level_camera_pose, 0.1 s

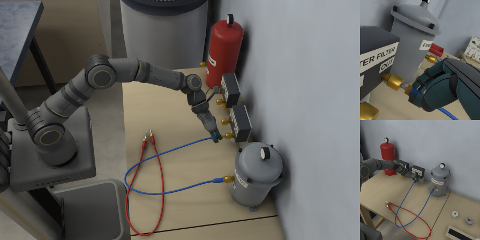R 166 1008 628, 43 90 -11, 14 -19 -97, 8, tips 12 28 104, 18 49 105, 3 50 105. Base. Camera 1130, 2 82 57, 100 -3 0
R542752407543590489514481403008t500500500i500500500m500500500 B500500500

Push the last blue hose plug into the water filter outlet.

R543752407543589489514481403000t505525489i499485494m501490495
